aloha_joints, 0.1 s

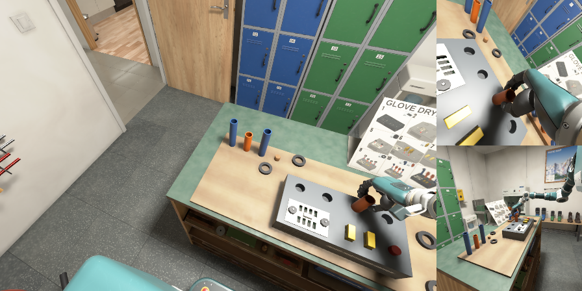R joints 14 52 -16 97 64 -60 -17, 528 -301 143, 1 -1 -100, 87 50 0, 26, tips 15 26 124, 24 67 126, 6 66 125, -10 42 56, -22 42 51. Torso joints 878. Base. Camera 121 25 733, 56 25 -79, 40 -92 0
[0.248, 0.915, -0.274, 1.701, 1.109, -1.048, -0.294, 0.27, 0.015, 0.026, 0.124, 0.024, 0.067, 0.126, 0.006, 0.066, 0.125, -0.010, 0.042, 0.056, -0.022, 0.042, 0.051, 0.878, 0.000, 0.000, 0.000]

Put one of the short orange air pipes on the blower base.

[0.246, 0.917, -0.273, 1.702, 1.111, -1.047, -0.294, 0.30, 0.015, 0.024, 0.125, 0.024, 0.069, 0.126, 0.006, 0.068, 0.125, -0.011, 0.042, 0.056, -0.021, 0.041, 0.052, 0.878, 0.000, 0.000, 0.000]
